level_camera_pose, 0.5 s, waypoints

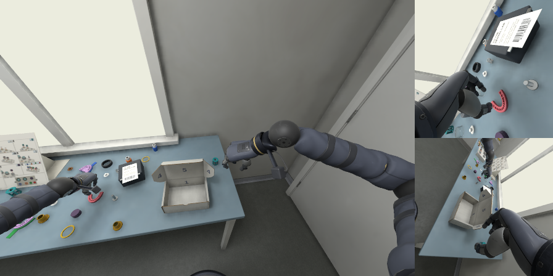R 101 421 324, 3 98 20, -99 0 15, 25, tips 15 18 125, 15 74 126, 6 43 74, -9 40 66, -22 39 59. L -579 642 362, -32 95 -2, 6 0 -100, 18, tips 15 -24 124, 15 -69 126, 6 -44 74, -10 -41 66, -21 -39 60. Base. Camera 721, 0 65 76, 100 0 0
R525605331503598520401500515025t500500500i500500500m500500500r500500500l500500500 L355661341468595498506500400018t500500500i500500500m500500500r500500500l500500500 B500500500

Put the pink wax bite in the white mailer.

L353660334459591501497499400018t499500500
